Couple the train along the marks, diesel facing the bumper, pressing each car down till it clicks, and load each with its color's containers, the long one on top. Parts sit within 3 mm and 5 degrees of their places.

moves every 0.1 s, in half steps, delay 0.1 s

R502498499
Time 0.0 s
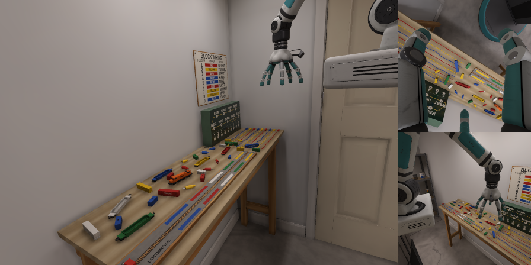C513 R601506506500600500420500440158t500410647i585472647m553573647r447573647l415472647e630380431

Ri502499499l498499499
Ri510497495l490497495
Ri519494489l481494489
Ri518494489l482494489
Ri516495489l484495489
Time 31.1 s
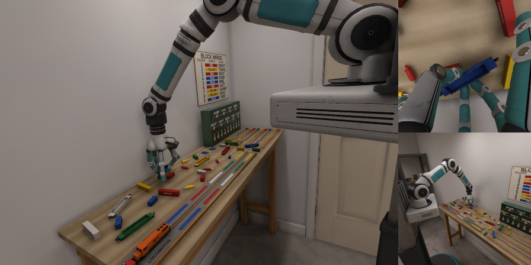C513 R460578438500600500400500506021t500482647i605466636m510515647r490515647l392465634e526442410

R529494427499414498500
R529496427499414498500
R529496427500412500500
R532496428500412500500
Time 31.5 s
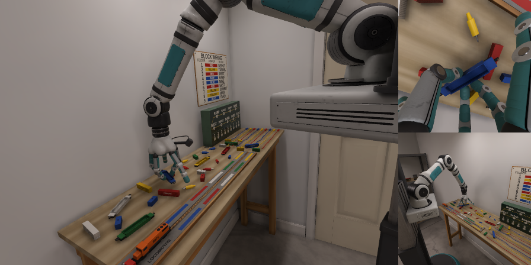C513 R467577420500600500421500438021t500482647i605466636m511515647r490515647l392465634e527433401

R529496427499414498500i499500501m500497499r500497499
R529498427497414500500
R529498427498414501500
R531498426500414500500
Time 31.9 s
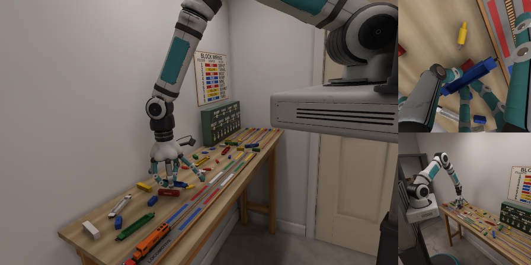C513 R472577407500600500467500406021t500481647i604466636m511515647r489515647l392465634e528430395

R531498426500412500500
R530500429500412500500
R529502430498412501500
R529504430499414498500
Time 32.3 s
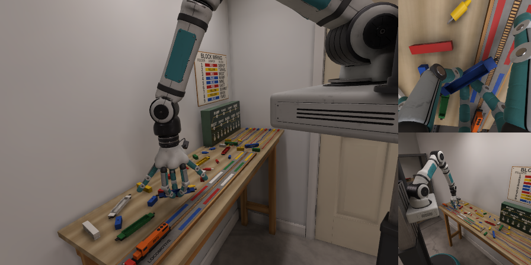C513 R478577391500600501530501405021t500481647i604466637m511515647r489515647l392465634e530426386

R526506434499420498500
R523508444498428501500
R518514463498452501500
R510516480500476500500
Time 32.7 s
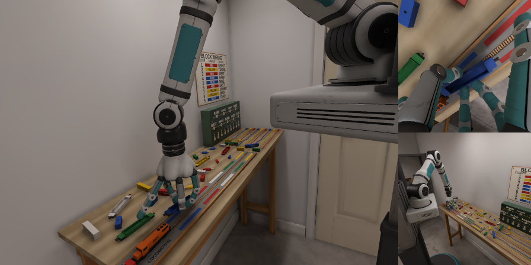C513 R483579377500600500578500438021t500481647i604466637m511515647r489515647l392465634e530426378

R505512494
hold
hold
hold
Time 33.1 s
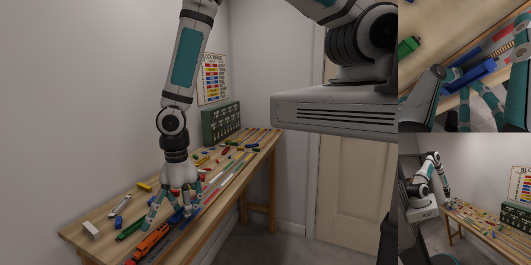C513 R484582375501600500585500447021t500481647i604466637m511515647r489515647l392465634e529427377

R502500499502500503500
R500502500
R500504500502498503500
R503504500
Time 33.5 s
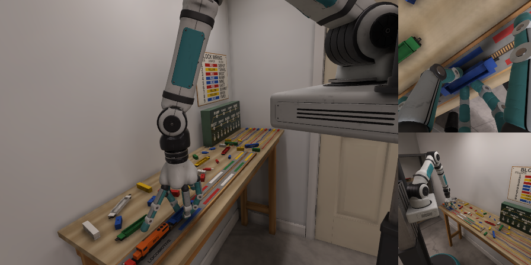C513 R483582375499600501585502447021t500481647i604466637m511515647r489515647l392465634e529427376

R504504499
R503504500
hold
R503502500r500499499
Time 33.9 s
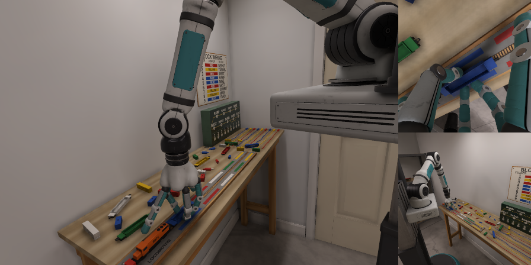C513 R484584375498600502585502447021t500481647i604466637m511515647r489515647l392465634e528428376

Rt500501500m500499500r500499500
Rt500499500m500501500r500501500
Rm501501500r499501500
Rt500499500m501501500
Rt500499500m501501500r499501500
Rt500497500m503503500r498503500
Rt500494500i503499498m506507500r496505500l498499498
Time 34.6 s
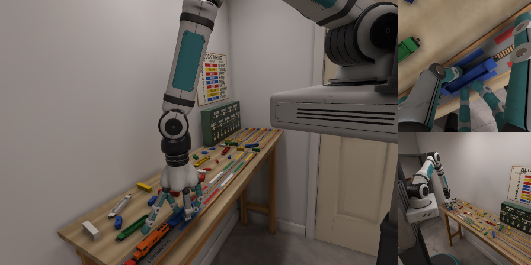C513 R484584375498600502585502447024t500479647i604466637m511516647r489516646l392465634e528429376

Rt500491499i506498495m507509500r494508500l497499497
Rt500490499i507498494m507509500r493509500l496499496
Rt500489499i506498495m506509500r493510500
Rt500492500m505507500
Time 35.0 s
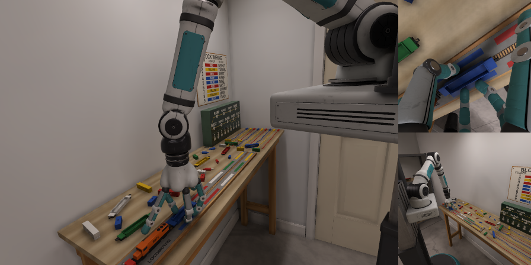C513 R484584375498600502585502447041t500471647i608465633m517523647r484523646l392465634e528429376

Ri502499498l494498494
Rr498502500
Rt500499500
Ri501500499l496498496
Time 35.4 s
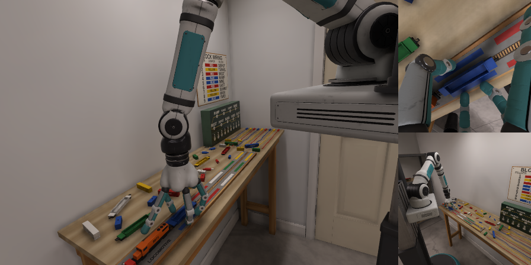C513 R484584375498600502585502447058t500463646i612464629m522530647r478530646l390464632e528429376

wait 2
R503484500l496499496
R499470496500502500500
R483460480494514502500
R465462459487526502500
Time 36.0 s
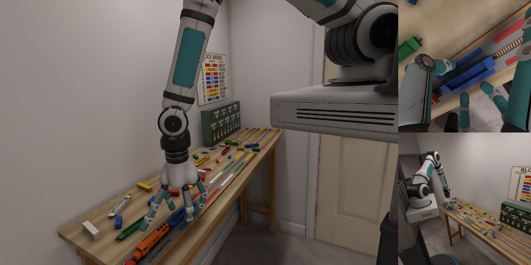C513 R483581375498600502585502447058t500463646i613464629m522530647r478530646l389464631e529426376

R447472440480536502500
R439486428477542502500
R441496432476542500500
R450502440477538499500
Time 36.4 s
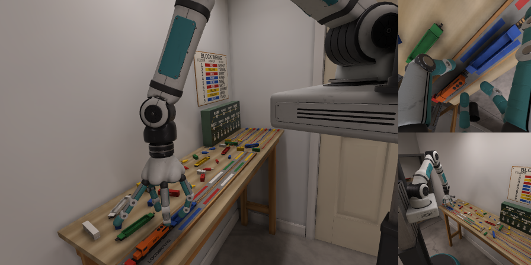C513 R473576363496599490569495428058t500463646i613464629m522530647r478530646l389464631e530426374

R466506460483526500500
R483510480491514501500
R495506494
hold
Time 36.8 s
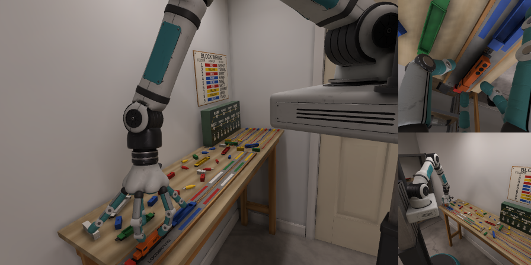C513 R465577353493598479553486417058t500463646i613464629m522530647r478530646l389464631e526431372

hold
R503498500
R503500500
R502506499498498501500
R502510499497498502500
